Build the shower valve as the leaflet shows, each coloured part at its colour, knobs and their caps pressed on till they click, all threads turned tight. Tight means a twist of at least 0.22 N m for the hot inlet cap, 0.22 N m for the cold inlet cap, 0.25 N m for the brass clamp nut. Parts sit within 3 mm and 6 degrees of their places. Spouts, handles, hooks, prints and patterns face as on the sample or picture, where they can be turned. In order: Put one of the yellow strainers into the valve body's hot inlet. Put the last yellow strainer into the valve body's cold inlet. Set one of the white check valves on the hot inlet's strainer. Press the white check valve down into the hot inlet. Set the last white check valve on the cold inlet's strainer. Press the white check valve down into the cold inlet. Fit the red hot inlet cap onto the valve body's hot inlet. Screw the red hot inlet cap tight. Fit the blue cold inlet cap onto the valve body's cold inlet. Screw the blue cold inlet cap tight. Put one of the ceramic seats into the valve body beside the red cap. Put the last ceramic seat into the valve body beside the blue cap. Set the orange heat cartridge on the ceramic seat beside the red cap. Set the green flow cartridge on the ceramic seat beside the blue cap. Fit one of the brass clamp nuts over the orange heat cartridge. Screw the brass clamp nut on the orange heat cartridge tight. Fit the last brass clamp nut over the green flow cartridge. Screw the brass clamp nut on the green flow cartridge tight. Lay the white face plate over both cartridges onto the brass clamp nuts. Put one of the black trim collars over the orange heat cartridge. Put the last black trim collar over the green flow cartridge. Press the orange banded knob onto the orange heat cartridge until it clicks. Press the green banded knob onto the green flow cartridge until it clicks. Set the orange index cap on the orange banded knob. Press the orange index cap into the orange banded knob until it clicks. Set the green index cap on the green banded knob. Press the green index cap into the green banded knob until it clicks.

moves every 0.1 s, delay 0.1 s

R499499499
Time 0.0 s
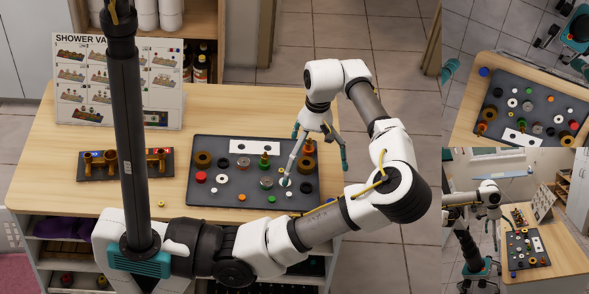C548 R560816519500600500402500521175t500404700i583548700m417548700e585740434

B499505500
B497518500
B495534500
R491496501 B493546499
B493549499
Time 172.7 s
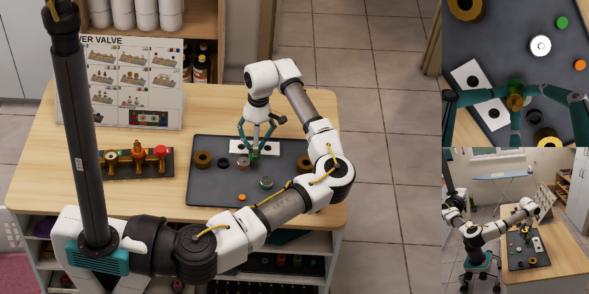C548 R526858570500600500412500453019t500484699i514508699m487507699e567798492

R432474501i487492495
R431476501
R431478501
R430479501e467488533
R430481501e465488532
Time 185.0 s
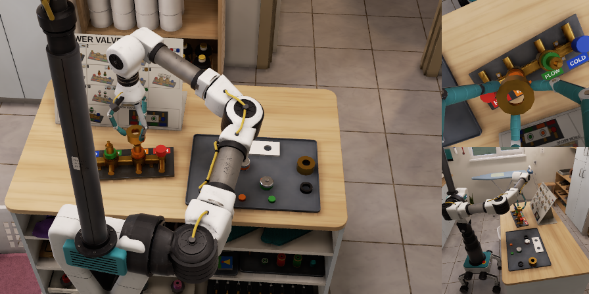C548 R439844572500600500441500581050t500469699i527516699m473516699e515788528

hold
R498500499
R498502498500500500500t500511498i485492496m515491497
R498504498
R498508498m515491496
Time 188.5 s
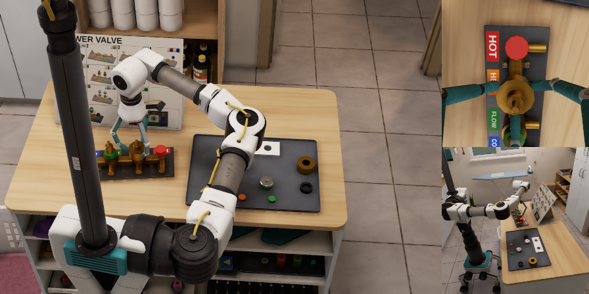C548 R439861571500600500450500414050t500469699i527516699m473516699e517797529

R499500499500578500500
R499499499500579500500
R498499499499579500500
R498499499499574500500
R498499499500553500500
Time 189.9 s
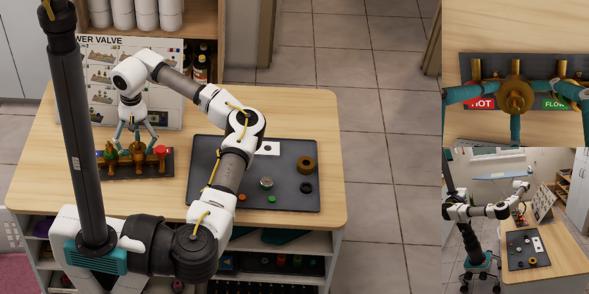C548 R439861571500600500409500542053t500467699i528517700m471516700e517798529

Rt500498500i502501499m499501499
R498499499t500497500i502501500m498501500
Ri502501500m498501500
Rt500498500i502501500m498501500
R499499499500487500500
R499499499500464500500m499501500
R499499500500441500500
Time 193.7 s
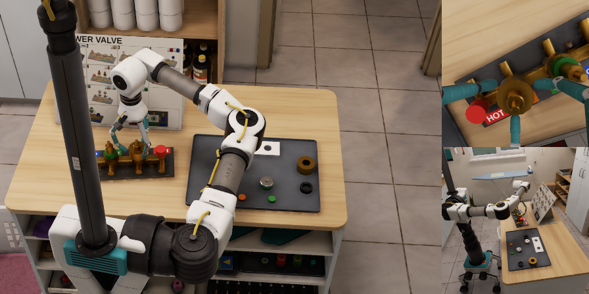C548 R439861571500600500440500580061t500463699i532519699m468518699e517798529

Rt500504500i496497500m504498500
Rt500504500i496497500m504497500
Rt500499500m500499500
Rt500503500i495497499m505497499
Rt500509498i489494497m512494497
Rt500513497i485491496m517491496
R499499499500513500500m516491496
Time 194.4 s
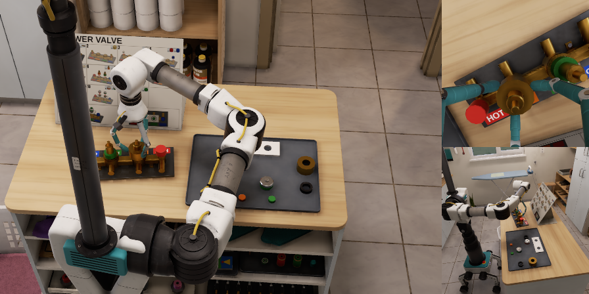C548 R439861571500600500440500580051t500468699i527516699m472516699e517798529

R499499500500536500500i485491496
R499499500500559500500m515490496
R499499499500572499500i484492496
R499499499500577499500
R499499499500578499500
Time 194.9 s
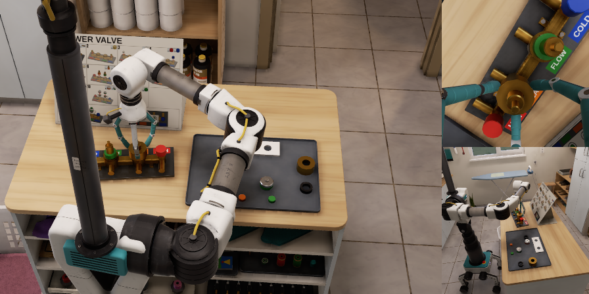C548 R439861571500600500500500600050t500469699i527515699m473517699e517798529

R499499499500578500500
R499499499500578500500
R499499499500578500500i484493496m514489496
R499499499500578500500
R499499499500578500500
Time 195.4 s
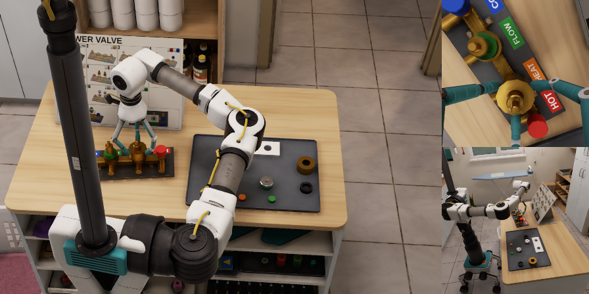C548 R439862571500600500589500545050t500469699i527515699m473516699e517798529

R499499499500578500500
R499499499500579500500
R499499499500579499500
R498499499500578499500
R498499499500578500500
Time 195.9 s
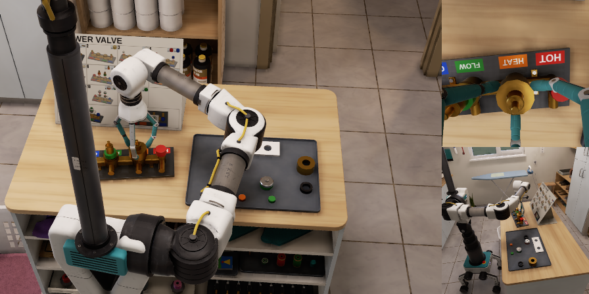C548 R439862571500600500579500439050t500468699i527515699m473516699e517798529

R498499499500578500500
R499499499500578500500
R498499499500578500500
R498499499500578500500
R498499499500578500500
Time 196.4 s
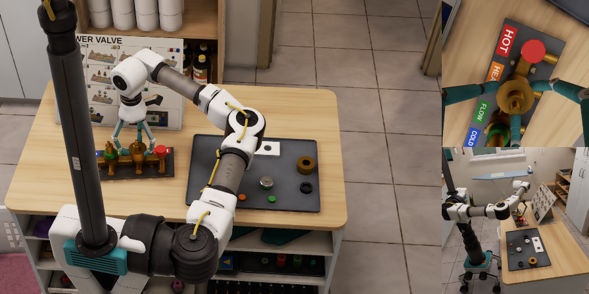C548 R439862571500600500481500402050t500468699i527516699m473516699e517798529

R498499499500578500500i484493496m514488496e500497500
R498499499500578500500
R498499499500579500500
R499499499500579500500
R499499500500579500500
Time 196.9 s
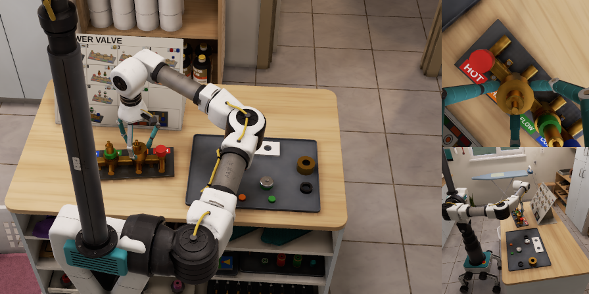C548 R439862571500600500403500474050t500468699i527515699m472515699e517797529

R499499500500565500500
R499499500500541500500
hold
hold
hold
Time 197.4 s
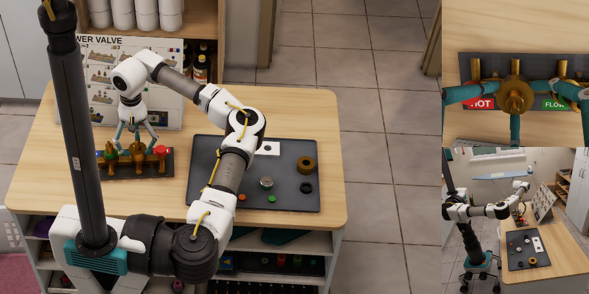C548 R439862571500600500409500542050t500468699i527515699m472515699e517797529

hold
Rt500509498i488495497m511492497
Rt500503499i496498499m504497499
Rt500499500i501500500m499500500
Rt500499500i501501500m499501500
Rt500498500i501501500m498501500
Rt500498500i501501500m498501500
Rt500497500i502502500m497501500
Rt500499500i502501500m498501500
R499499499500496500500i502501500m498501500
R499499499500476500500m499501500
R499499499500452499500t500499500i501501500
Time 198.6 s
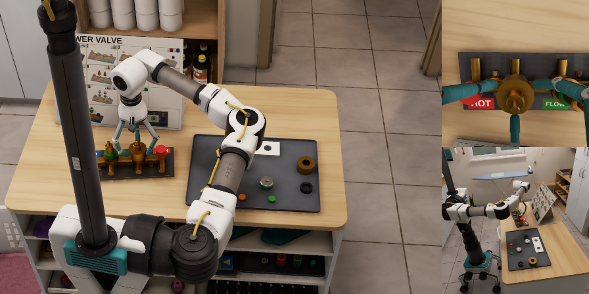C548 R439862571500600500409500542059t500464699i531518699m468518699e517797529

R498499499500433499500t500499501
R498499499500425499500
R498499499500422500500
R499499499500422500500
R499499499500422500500
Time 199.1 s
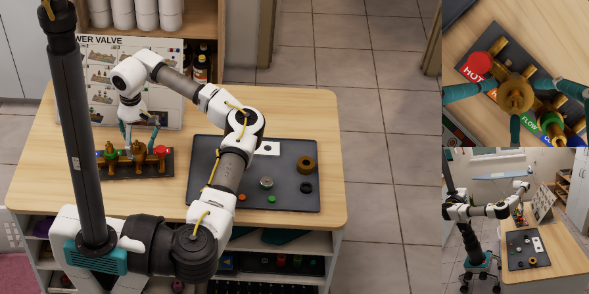C548 R439862571500600500409500459061t500463700i532518699m468518699e517797529

R499499499500422500500
R499499499500422500500
R499499499500422500500
R499499499500422500500
R499499499500422500500
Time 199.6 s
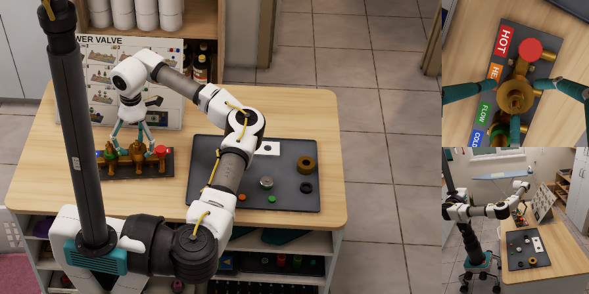C548 R439862571500600500497500400061t500463700i532518699m468518699e517797529

R498499499500422500500
R498499499500422500500
R499499499500422500500
R499499499500422500500
R499499499500422500500
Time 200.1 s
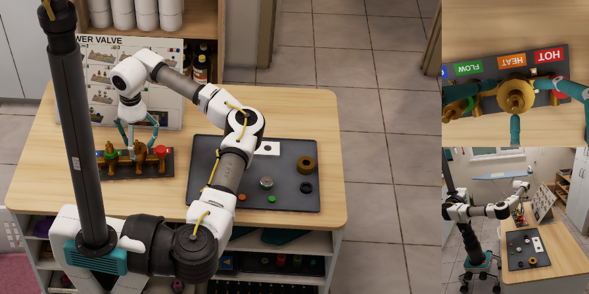C548 R439862571500600500588500453061t500463700i532518699m468518699e517797529

R499499499500422501500
R499499500500422501500
R499499500500422500500
R499499499500422500500
R498499499500422500500
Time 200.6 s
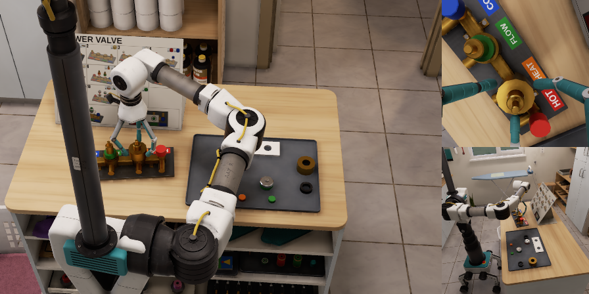C548 R439862571500600500581500558061t500463700i532518699m468518699e517798529

R498499499500422500500
R499499499500422500500
R499499499500422500500
R499499499500426500500
R499499499500446500500
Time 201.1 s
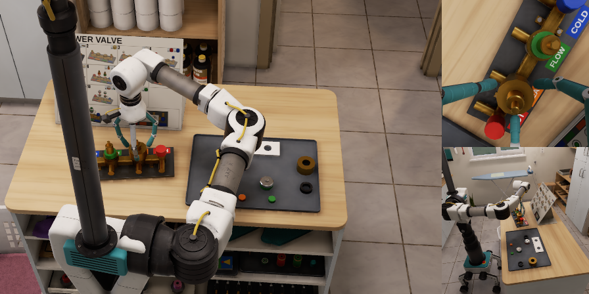C548 R439862571500600500483500599061t500463700i532518699m468518699e517798529

hold
hold
hold
hold
hold
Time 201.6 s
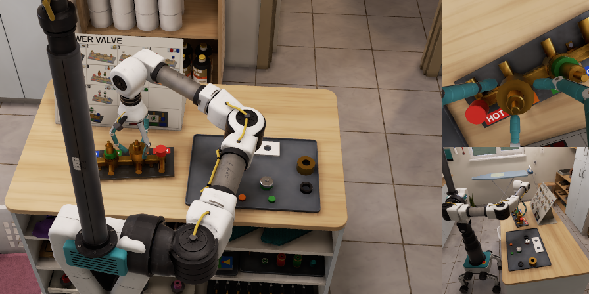C548 R439862571500600500440500580061t500463700i532518699m468518699e517798529

Rt500505500i496498500m504498500
hold
Rt500506500i496498500m504498500
Rt500506500i496497500m501500500
Rt500502500i499499500
Rt500506498i493496498m508496498
Rt500510497i487493497m514492497
Rt500513497i484491496m517490496
R499499500500513500500t500513497
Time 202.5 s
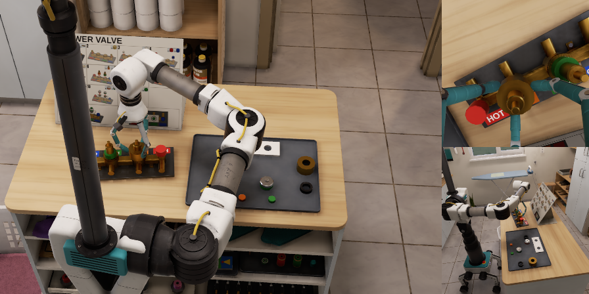C548 R439862571500600500440500580051t500469699i527516699m472516699e517798529

R499499500500536500500
R499499500500559500500
R498499499500572500500m515490496
R498499499500577500500
R499499499500578500500
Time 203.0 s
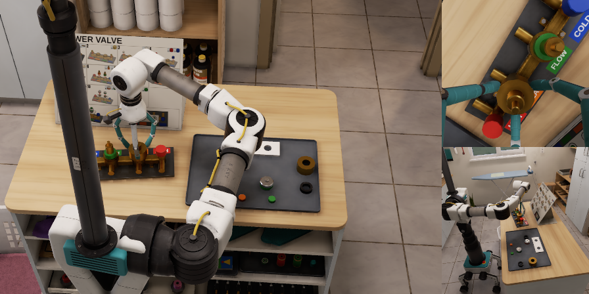C548 R439862571500600500500500600050t500469699i527515699m472516699e517798529

R499499499500578500500
R499499500500578500500
R499499500500578499500
R499499499500578499500i483493496
R499499499500578500500
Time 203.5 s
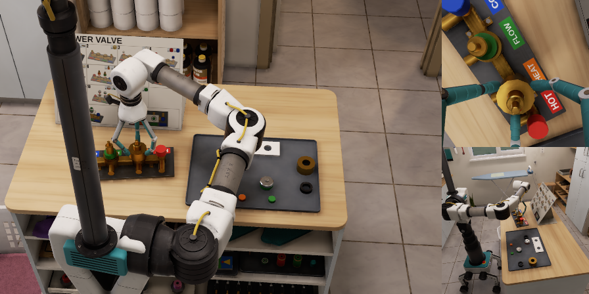C548 R439862571500600500589500545050t500469699i527515699m472516699e517798529

R499499499500579500500
R499499499500579500500
R499499499500579500500
R499499499500578500500
R499499499500578500500
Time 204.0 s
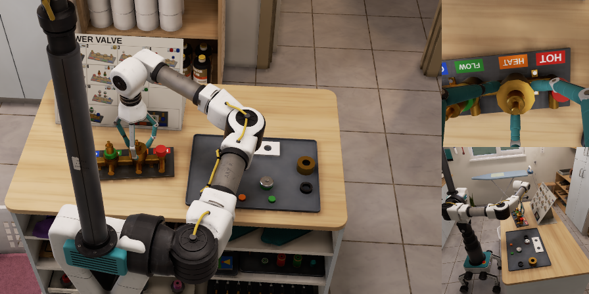C548 R439862571500600500579500439050t500469699i527516699m472516699e517798529

R499499499500578500500
R499499499500578500500
R498499499500578500500
R498499499500578500500
R498499499500578500500
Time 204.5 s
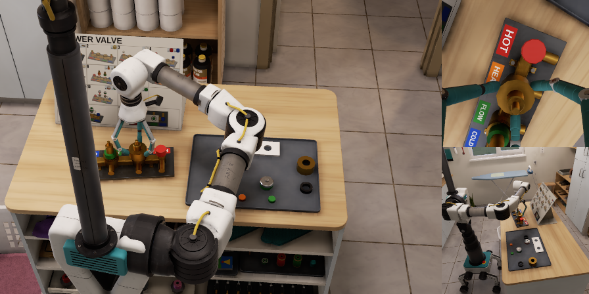C548 R439862571500600500480500402050t500469699i527516699m472516699e517798529

R498499499500578500500
R498499499500578500500
R498499499500578500500
R498499499500578500500
R498499499500578500500e500497500
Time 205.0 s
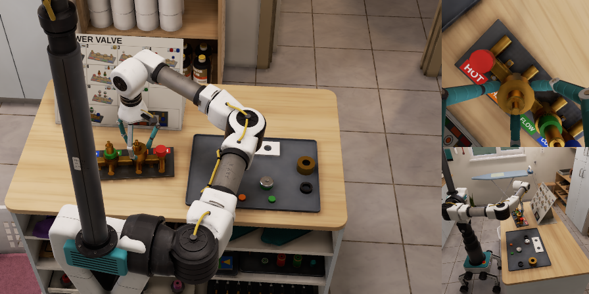C548 R439862571500600500403500474050t500469699i527516699m472516699e517798529

R498499499500565500500
R498499499500542500500
hold
hold
R499499500
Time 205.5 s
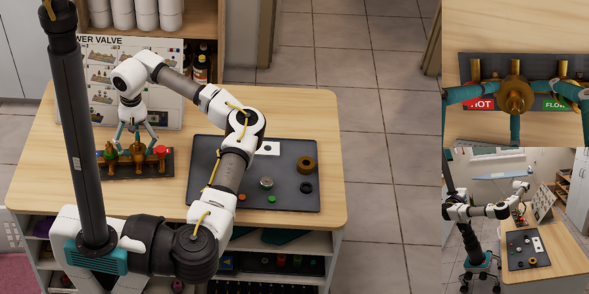C548 R439862571500600500409500542050t500469699i527516699m472516699e517797529

hold
Rt500509498i488495497m512493497
Rt500503499i496498499m504498499
Rt500499500i501500500m499500500
Rt500499500i501501500m499501500
Rt500499500i501501500m498501500
Rt500498500i501502500m498501500
Rt500497500i503502500m497502500
Rm498501500
Rt500498500m499501500
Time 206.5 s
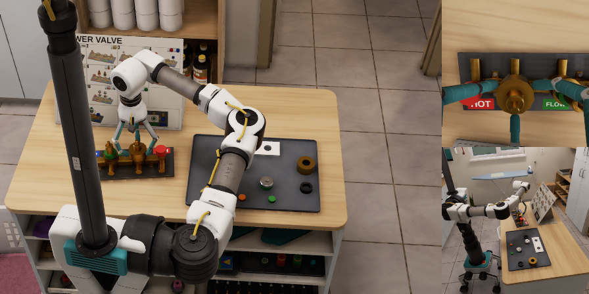C548 R439862571500600500409500543059t500464699i530518699m468518699e517797529

hold
R499499499500496500500
R499499499500475500500
R499499499500451500500
R499499499500432500500
R499499499500425500500
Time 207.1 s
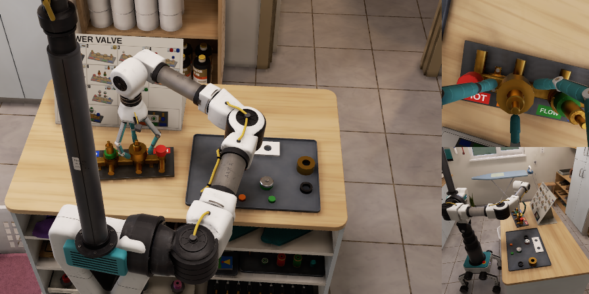C548 R439862571500600500401500512061t500463699i531518699m468518699e517797529

R499499499500423500500
R498499499500422500500
R498499499501422500500i501500500
R498499499501422500500
R499499499501422500500
